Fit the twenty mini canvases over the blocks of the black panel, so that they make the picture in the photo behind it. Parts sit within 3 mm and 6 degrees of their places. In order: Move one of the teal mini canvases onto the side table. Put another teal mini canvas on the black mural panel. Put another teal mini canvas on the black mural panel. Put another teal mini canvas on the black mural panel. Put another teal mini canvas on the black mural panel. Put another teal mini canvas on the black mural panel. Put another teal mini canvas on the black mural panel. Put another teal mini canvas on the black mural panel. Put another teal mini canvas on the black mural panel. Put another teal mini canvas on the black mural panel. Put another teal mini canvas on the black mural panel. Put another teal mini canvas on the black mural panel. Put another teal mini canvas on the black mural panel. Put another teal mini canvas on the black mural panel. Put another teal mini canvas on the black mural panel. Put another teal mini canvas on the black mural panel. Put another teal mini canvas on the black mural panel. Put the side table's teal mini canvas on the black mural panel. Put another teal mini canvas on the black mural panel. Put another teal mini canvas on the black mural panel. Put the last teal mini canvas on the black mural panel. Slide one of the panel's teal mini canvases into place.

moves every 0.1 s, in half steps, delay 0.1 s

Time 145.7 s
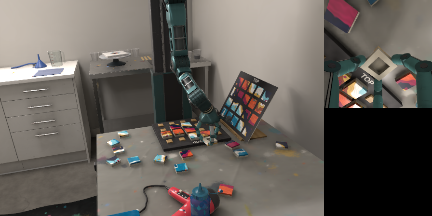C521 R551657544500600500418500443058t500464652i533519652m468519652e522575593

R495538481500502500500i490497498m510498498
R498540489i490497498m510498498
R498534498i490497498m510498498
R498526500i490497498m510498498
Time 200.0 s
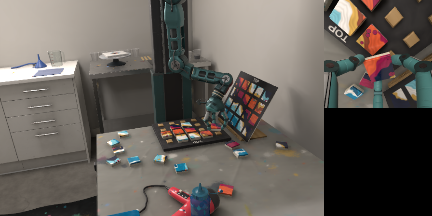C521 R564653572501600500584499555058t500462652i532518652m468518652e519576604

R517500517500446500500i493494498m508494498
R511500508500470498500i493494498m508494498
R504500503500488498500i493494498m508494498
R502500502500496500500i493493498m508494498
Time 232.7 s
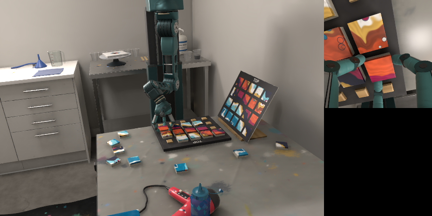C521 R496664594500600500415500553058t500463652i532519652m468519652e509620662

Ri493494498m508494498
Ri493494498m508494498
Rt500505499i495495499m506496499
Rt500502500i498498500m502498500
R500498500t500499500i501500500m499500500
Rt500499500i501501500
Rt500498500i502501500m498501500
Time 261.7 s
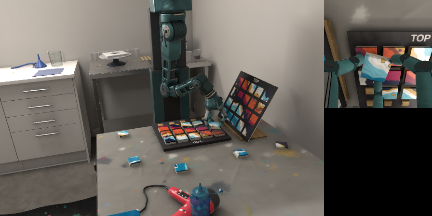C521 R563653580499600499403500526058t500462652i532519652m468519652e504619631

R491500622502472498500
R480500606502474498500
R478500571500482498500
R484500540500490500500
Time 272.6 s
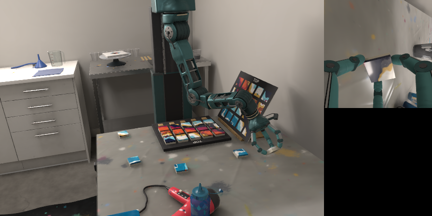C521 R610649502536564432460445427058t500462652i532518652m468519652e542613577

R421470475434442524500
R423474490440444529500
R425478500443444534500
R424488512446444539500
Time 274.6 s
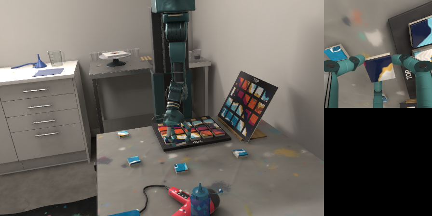C521 R511653538513599494559497581058t500462652i532518652m468519652e520619616

R461500513508488522500i494495498m507495498
R485500505504494509500i494495498m507494498
R496500501i494495498m507494498
Ri494495498m507494498
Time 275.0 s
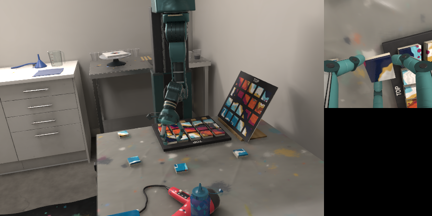C521 R503653541500600500552500586058t500462652i532518652m468519652e521619617

Ri494495498m507494498
Ri494495498m507494498
Ri494495498m507494498 B494500500
Ri494494498m507494498 B483500500
Ri494494498m507494498 B469500500
Ri494494498m507494498 B457500500
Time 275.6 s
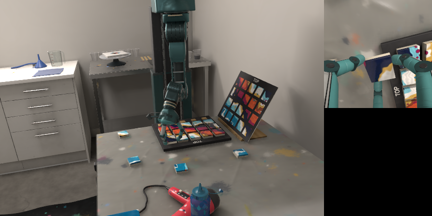C521 R503654543500600500552500586058t500462652i532518652m468519652e520619620

Ri494494498m507494498 B447500500
Ri494494498m507494498 B440500501
Ri494494498m507494498 B436500501
Ri494494498m507494498 B433500501
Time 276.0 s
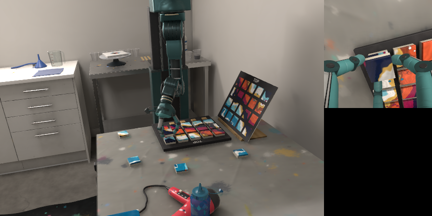C521 R499653564500600500552500586058t500462652i532518652m468519652e517619640

Ri494494498m507494498 B432500500
Ri494494498m507494498 B435500500
Ri494494498m507494498 B441500500
Ri494494498m507494498 B448500501
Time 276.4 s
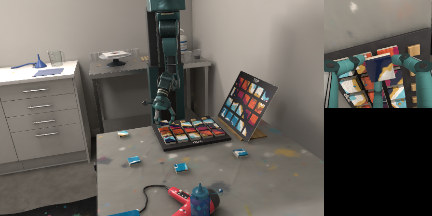C521 R494653591500600500552500586058t500462652i532518652m468519652e511619667

Ri494494498m507494498 B458500501
Ri494494498m507494498 B469500500
Ri494494498m507494498 B482500500
Ri494494499m507494498
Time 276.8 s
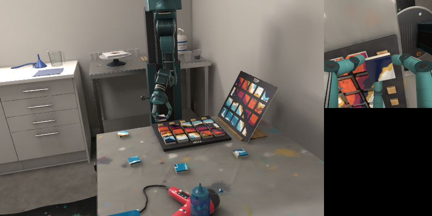C521 R491653609500600500551500586058t500462652i532518652m468519652e508619685

Rt500507498i494494499m506494498
R501502494i494494498m506494498
Ri494494498m506494498
Ri494494498m507494498
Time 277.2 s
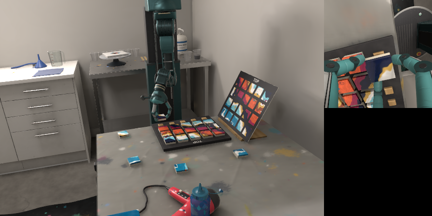C521 R491653610500600500551500586058t500463652i532519652m468519652e508619687

Ri494494498m507494498
Ri494494498m507494498
Ri494494498m506494498
Ri494494498m506494498
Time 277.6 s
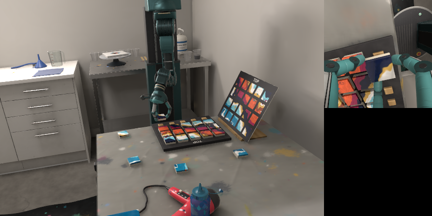C521 R490653610500600500551500586058t500462652i532518652m468519652e508619686

Ri494494498m506494498
Ri494494498m506494498
R498512500500502498500i494494498m506494498
R496528497501504496500i494494498m506494498
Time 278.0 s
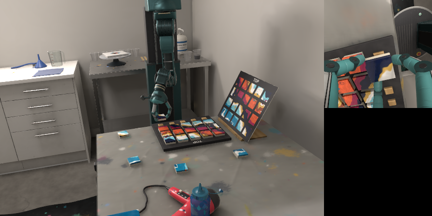C521 R490653610500600500551500586058t500463652i532518652m468519652e508619686

R498540498501504496500i494494498m506494498
R500540500i494494498m506494498
R502534502i494494498m506494498
R502528502i494494498m506494498
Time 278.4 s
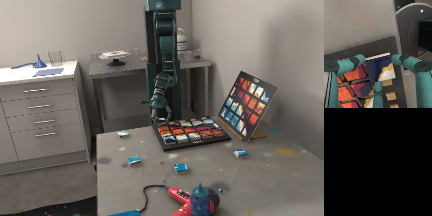C521 R490660610502600500553498585058t500463652i532518652m468519652e508619688

R502520500i494494498m506494498
R500514498i494494498m506494498
R500508498i494494498m506494498
Ri494494498m506494498
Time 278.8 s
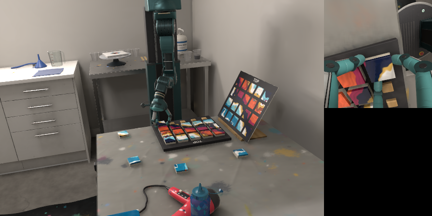C521 R490664610502600500553499585058t500462652i532518652m468519652e508619689

R500502500i494494498m507494498
Rt500506499i494494498m507494498
Rt500505499i495495499m506495498
Rt500502500i498498500m502498500
R500500500t500499500i501500500m499500500
hold
Rt500499500i501501500m499501500
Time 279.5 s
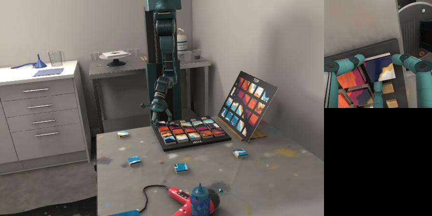C521 R490665610502600500553499585061t500461652i533519652m466519652e508619689

R500498500t500498500i502501500m498501500
R500496500t500496500i504502500m496502500
R500490500
R500482500
R498468498t500499500
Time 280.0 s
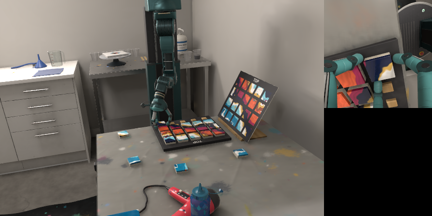C521 R490664610502600500553499585068t500458652i536521652m463521652e508619689

R494458497500502500500t500499500i501501500
R473458491500512500500
R448468484500528500500
R428482474502554502500
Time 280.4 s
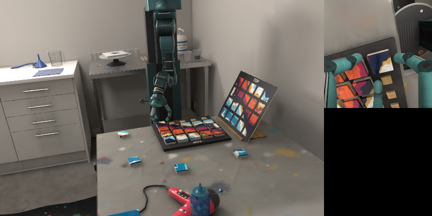C521 R488657609502600500556499583070t500457652i538522652m463522652e508619686

R418496472502582502500
R424502473499598504500
R437502480497606504500
R450496484489604506500
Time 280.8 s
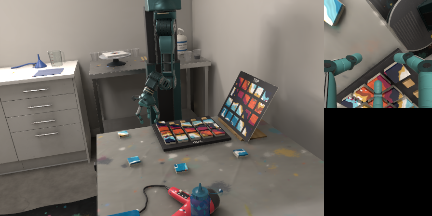C521 R473655604501600499590499544070t500456652i538522652m463522652e506620672

R456490486478604508500
R461486489466598508500
R465484491456592508500
R469482494446582504500
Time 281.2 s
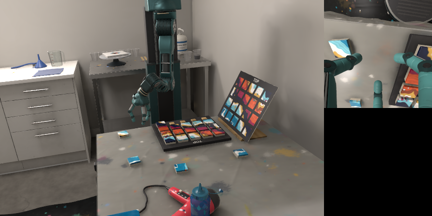C521 R463653601493599486596503473070t500456652i538522652m463522652e503620663

R472484495439576499500
R476486496432574491500
R480488496429572487500
R482492497431572477500
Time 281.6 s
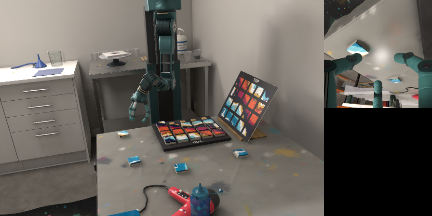C521 R457650599477586455567480428070t500456652i538522652m463522652e504620669

R484496497433574469500
R487496495436576459500
R489498496442576454500
R487498495447576447500
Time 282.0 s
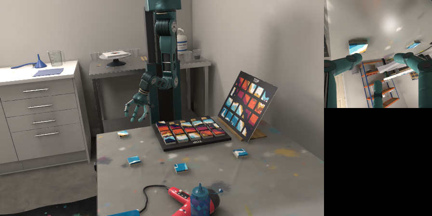C521 R453648597463565434516435426070t500456652i538522652m462522652e508620677

R487500495452576442500
R487500493459576437500
R489502494466574432500
R487504493475574428500
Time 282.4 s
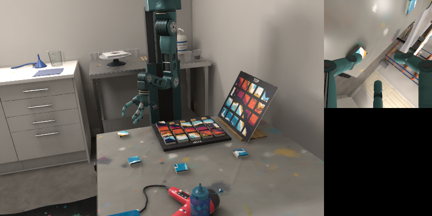C521 R450647596451560437454421461070t500456652i538522652m462522652e508620676

R485504493482574425500
R483506493492574425500
R483510493500574425500
R481512492508574428500
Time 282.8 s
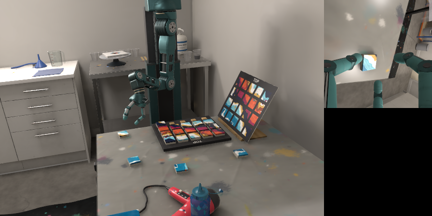C521 R447649596457577453411455508070t500456652i538522652m462522652e501620667

R479514492513576431500
R480516490516578440500
R480516490518580448500
R479516492518586459500
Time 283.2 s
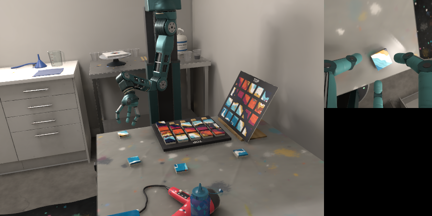C521 R444652594480595477417496555070t500456652i538522652m462522652e488617658

R479514492518592469500
R481512494514598478500
R481508492509600485500
R485506495503598493500
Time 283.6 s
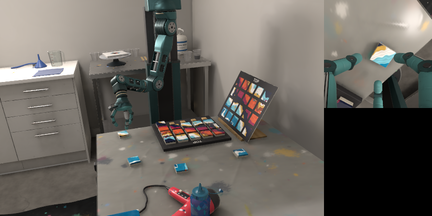C521 R440655593497600497467502594070t500456652i538522652m462522652e484615653

R487502495501590496500
R491500496500566500500
R494500497500540500500
R498500500500518500500
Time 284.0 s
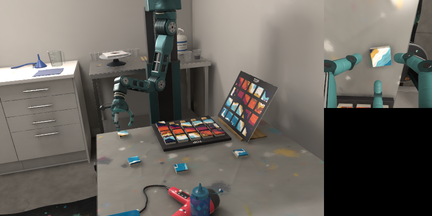C521 R437656592500600500527500596070t500456652i538522652m462522652e487616654

R500500500
hold
hold
R500522502
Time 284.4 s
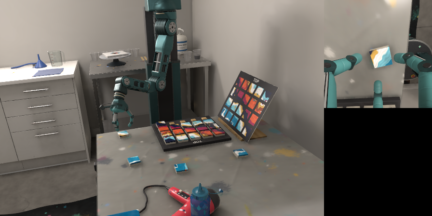C521 R437656592500600500535500594070t500456652i538522652m462522652e487616654

R499546504
R499556504500502500500
R500550502
R502536500
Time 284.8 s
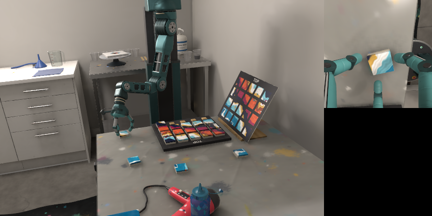C521 R436665592500600500536500593070t500456652i538522652m462522652e488617655

R502524500
R500512500
hold
hold
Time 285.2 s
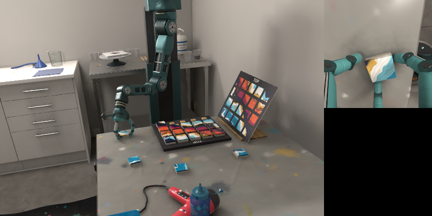C521 R437669593500600500536500593070t500456652i538522652m462522652e489617656

hold
R500498500t500504500i496498500m504498500
R500496500
Rt500504500i496498500m504498500
Rt500504500i496498500m504498500
Rt500504500i496498500m504498500
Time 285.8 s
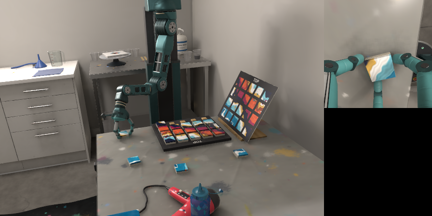C521 R436669593500600500536500593062t500461652i534520652m466520652e489617656

R500498500t500502500
R500486500t500505499i493496498m507496498
R500472500i492495498m508495498
R500452500502498502500t500508498i491495497m509495497
R500440500504496503500i492495498
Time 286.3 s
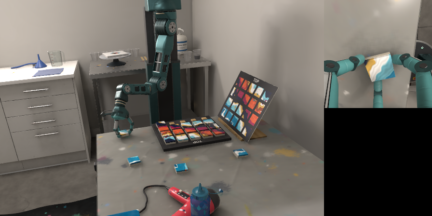C521 R436667593500600500536500593059t500462652i533519652m468519652e489617656

R498442502506484511500m508495498
R495456505512468523500
R491476504519448538500
R487488502524434547500
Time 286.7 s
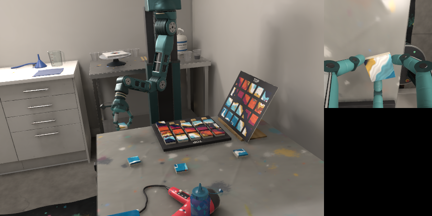C521 R436655593491600504525499597058t500462652i532519652m468518652e488617654

R487488495526426554500
R488482488526424554500
R492474476524422554500
R497470471524422554500
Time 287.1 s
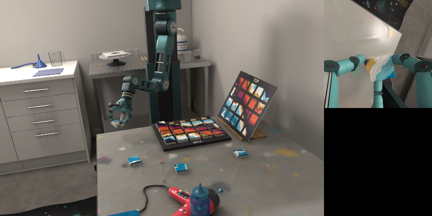C521 R432651592453588507479482596058t500462652i532519652m468518652e493618656

R507466463524422554500
R514466458524422554500
R526462450524422554500
R536464448524422554500
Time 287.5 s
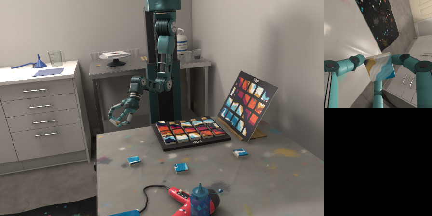C521 R432644584425565485445451568058t500462652i532519652m468518652e498619659

R547464448524420554500
R556468450524420554500
R569470450524420554500
R578474454525422552500
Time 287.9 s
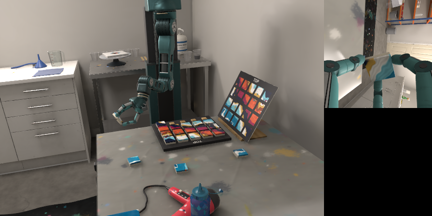C521 R441636573423540450443421523058t500462652i532519652m468518652e501620663

R587480460525422552500
R596488467525420552500
R600494476525420552500
R604500487525420552500
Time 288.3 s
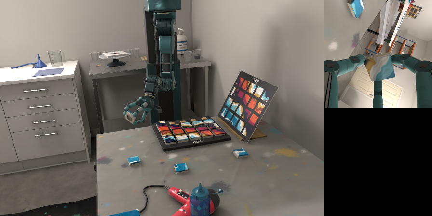C521 R460632564448528419475405483058t500462652i532519652m468518652e504620667

R606508498525420552500
R606514508524420554500
R602520519524420554500
R598524531525420552500
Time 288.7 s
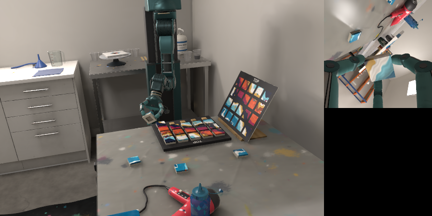C521 R482633562488532406527410466058t500462652i532519652m468518652e506620672

R592530542527420552500
R582534550527420552500i492494498m508494498
R572536561527420552500i492494498m508494498
R560536568527422552500i493494498m507494498
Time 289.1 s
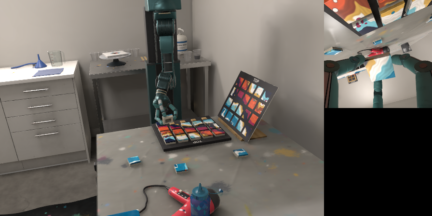C521 R503639571525551418573434481058t500462652i532519652m468518652e506620677

R547536576527422552500i493494498m507494498
R536534580526422554500i493494498m507494498
R521532583526420554500i493494498m507494498
R509528583526422554500i493494498m507494498
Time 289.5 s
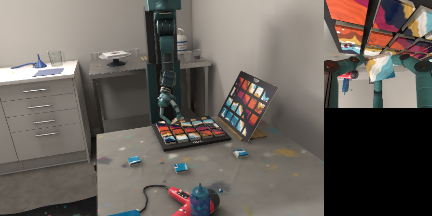C521 R513647587538577448592467519058t500462652i532519652m468518652e505620682

R495522580526422554500i493494498m507494498
R483516578526424554500i493494498m507494498
R475508568527430552500i493494498m507494498
R471502558524438545500i493494498m507494498
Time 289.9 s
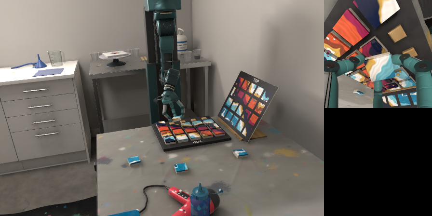C521 R512653604523596483577493563058t500462652i532519652m468518652e504619687

R476500538516456532500i493494498m507494498
R484500521509476518500i493494498m507494498
R493500507504490509500i493494498m507494498
R498500502i493494498m507494498
